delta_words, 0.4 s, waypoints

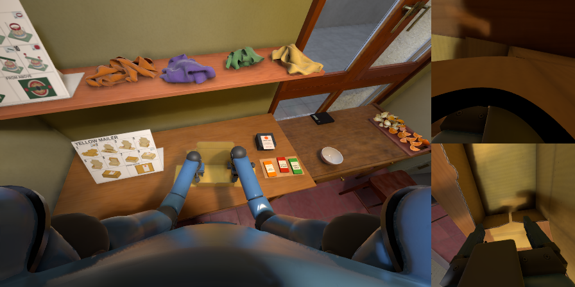R 111 832 348, 0 100 -4, 0 4 100, 86. L -116 899 368, 0 100 0, 100 0 0, 44. Base. Head 0 56. Camera 914, 0 83 56, 100 0 0

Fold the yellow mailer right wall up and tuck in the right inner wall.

R down 7 near 1 tipnear 1 close 1 L down 8 away 1 tipaway 0 close 40 B500500500 E501500
